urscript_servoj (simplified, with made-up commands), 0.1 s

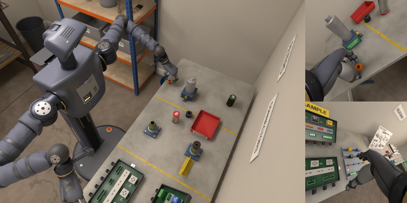R joints 67 89 -48 135 -114 99 -100, 402 -401 237, 0 0 -100, 77 -64 0, 96, tips 15 -12 123, 21 106 124, 4 106 125, -13 107 122, -28 104 102. L joints 97 113 -118 119 72 -36 7, 354 486 34, -1 0 -100, -100 8 1, 34, tips 15 -23 124, 24 -72 125, 6 -72 125, -10 -40 66, -21 -39 59. Torso joints 730. Base. Camera 738 -434 1141, -29 51 -81, 87 50 0
right: servoj([1.1690, 1.5493, -0.8349, 2.3572, -1.9938, 1.7340, -1.7470])
right: rq_move(0)
right: set_thumb([0.015, -0.012, 0.123])
right: set_index([0.021, 0.106, 0.124])
right: set_middle([0.004, 0.106, 0.125])
right: set_ring([-0.013, 0.107, 0.122])
right: set_little([-0.028, 0.104, 0.102])
left: servoj([1.6882, 1.9721, -2.0602, 2.0801, 1.2606, -0.6282, 0.1212])
left: rq_move(164)
left: set_thumb([0.015, -0.023, 0.124])
left: set_index([0.024, -0.072, 0.125])
left: set_middle([0.006, -0.072, 0.125])
left: set_ring([-0.010, -0.040, 0.066])
left: set_little([-0.021, -0.039, 0.059])
set_torso([0.730])
set_base([0.000, 0.000, 0.0000])

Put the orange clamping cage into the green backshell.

right: servoj([1.1688, 1.5503, -0.8350, 2.3574, -1.9936, 1.7331, -1.7471])
left: servoj([1.6842, 1.9635, -2.0786, 2.0742, 1.2430, -0.6053, 0.1354])
left: rq_move(177)
left: set_thumb([0.015, -0.025, 0.124])
left: set_index([0.024, -0.068, 0.125])
left: set_middle([0.006, -0.069, 0.125])
left: set_ring([-0.011, -0.040, 0.066])
left: set_little([-0.021, -0.038, 0.059])
set_base([0.000, 0.000, -0.0001])
